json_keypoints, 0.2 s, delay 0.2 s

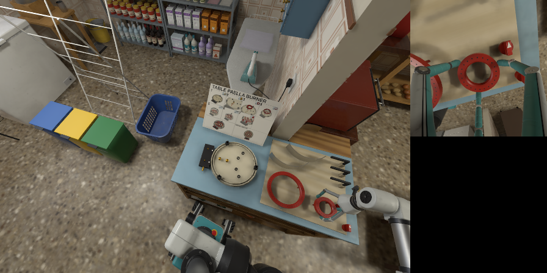R 470 -488 867, 0 0 -100, -64 -77 0, 101, tips 0 -57 199, 49 29 199, -50 29 200. Base. Camera 105 19 1799, 42 23 -88, 47 -88 -1
{"arm": {"points": [469.0, -487.4, 987.2, 508.2, -441.3, 867.3, 430.8, -534.3, 867.2], "thumb": [0.0, -56.6, 199.4], "index": [49.2, 28.5, 199.1], "middle": [-49.5, 28.7, 199.5]}, "base": [0.0, 0.0, 0.000]}

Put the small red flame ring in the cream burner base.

{"arm": {"points": [468.8, -487.4, 995.9, 502.1, -448.5, 876.0, 436.8, -527.0, 875.9], "thumb": [0.0, -35.7, 197.8], "index": [22.8, 12.9, 196.2], "middle": [-24.0, 14.2, 196.5]}, "base": [0.0, -0.1, 0.000]}
